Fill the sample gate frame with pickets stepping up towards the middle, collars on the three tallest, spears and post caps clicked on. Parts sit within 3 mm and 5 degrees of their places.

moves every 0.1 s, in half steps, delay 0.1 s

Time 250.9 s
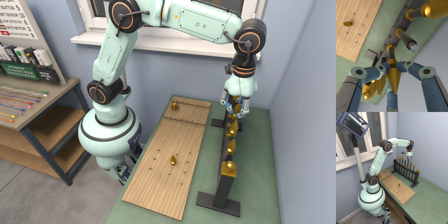C542 R551609368505600498595495470011t500489646i514508646m488508646e469536403

Rt500497500i503501500m497501500
Rt500494500i504502500m495502500
Rt500485500i511506500m489506500
R500504500t500483501i512507501m488506501
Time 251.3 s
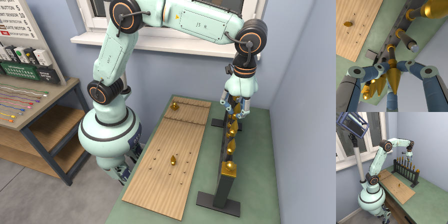C542 R551609368504600499595496470018t500485645i516510646m485509646e469536403

Rt500488501m491505500
Rt500497501i501501501m497501500
Rt500502500i497498500m501499500
hold
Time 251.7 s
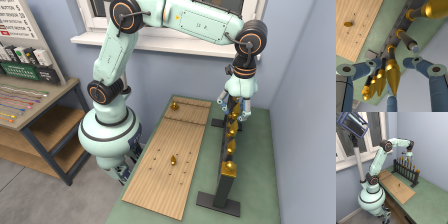C542 R551610368504600499595496470041t500472647i526515647m476514646e469536403

R500498500
R500490500
R500478500
R500460500
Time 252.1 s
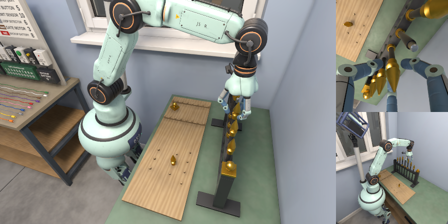C542 R551608368504600499595496470037t500474646i523513646m477513647e469536403

R498446501
R486442503503500501500
R472454507505500501500
R450490510507504505500
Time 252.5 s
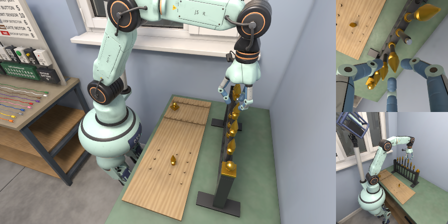C542 R549597368504600500595496470036t500474646i523513646m477513647e467535403

R435536512508508507500
R436576504507512508500
R436602497504516507500
R440612495500514504500
